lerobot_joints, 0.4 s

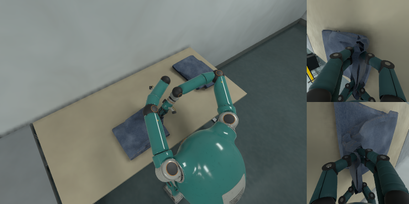R joints 115 66 -80 122 103 -47 -12, 431 9 92, 0 59 -81, 0 81 59, 0, tips 0 -11 142, 12 6 145, -12 6 147. L joints 133 13 -100 51 -81 109 -30, 553 9 86, 0 57 -82, -1 -82 -57, 0, tips 0 14 143, 12 -3 147, -12 -3 146. Torso joints 367. Base. Camera -15 434 1195, 43 -35 -83, -60 -80 3
{"right_j1.pos": 115.5, "right_j2.pos": 65.8, "right_j3.pos": -80.2, "right_j4.pos": 121.5, "right_j5.pos": 102.9, "right_j6.pos": -47.3, "right_j7.pos": -11.7, "right_grip.pos": 0, "right_thumb_x.pos": 0.0, "right_thumb_y.pos": -11.1, "right_thumb_z.pos": 142.5, "right_index_x.pos": 11.5, "right_index_y.pos": 5.6, "right_index_z.pos": 144.9, "right_middle_x.pos": -11.5, "right_middle_y.pos": 5.5, "right_middle_z.pos": 147.0, "left_j1.pos": 132.5, "left_j2.pos": 13.0, "left_j3.pos": -99.6, "left_j4.pos": 51.0, "left_j5.pos": -80.8, "left_j6.pos": 109.0, "left_j7.pos": -30.0, "left_grip.pos": 0, "left_thumb_x.pos": 0.0, "left_thumb_y.pos": 13.7, "left_thumb_z.pos": 143.4, "left_index_x.pos": 11.5, "left_index_y.pos": -2.8, "left_index_z.pos": 147.3, "left_middle_x.pos": -11.5, "left_middle_y.pos": -3.1, "left_middle_z.pos": 146.4, "t1.pos": 367.0, "forward.pos": 0.0, "left.pos": 0.0, "turn_left.pos": 0.0}

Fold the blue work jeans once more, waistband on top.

{"right_j1.pos": 114.4, "right_j2.pos": 66.5, "right_j3.pos": -80.7, "right_j4.pos": 122.1, "right_j5.pos": 102.2, "right_j6.pos": -46.6, "right_j7.pos": -12.3, "right_grip.pos": 0, "right_thumb_x.pos": 0.0, "right_thumb_y.pos": 12.7, "right_thumb_z.pos": 128.7, "right_index_x.pos": 11.5, "right_index_y.pos": -12.1, "right_index_z.pos": 135.0, "right_middle_x.pos": -11.5, "right_middle_y.pos": -18.2, "right_middle_z.pos": 133.3, "left_j1.pos": 133.9, "left_j2.pos": 11.2, "left_j3.pos": -104.5, "left_j4.pos": 49.3, "left_j5.pos": -76.5, "left_j6.pos": 106.3, "left_j7.pos": -30.7, "left_grip.pos": 0, "left_thumb_x.pos": 0.0, "left_thumb_y.pos": -12.5, "left_thumb_z.pos": 129.2, "left_index_x.pos": 11.5, "left_index_y.pos": 21.9, "left_index_z.pos": 132.1, "left_middle_x.pos": -11.5, "left_middle_y.pos": 19.0, "left_middle_z.pos": 133.0, "t1.pos": 366.3, "forward.pos": 0.1, "left.pos": 0.0, "turn_left.pos": 0.0}
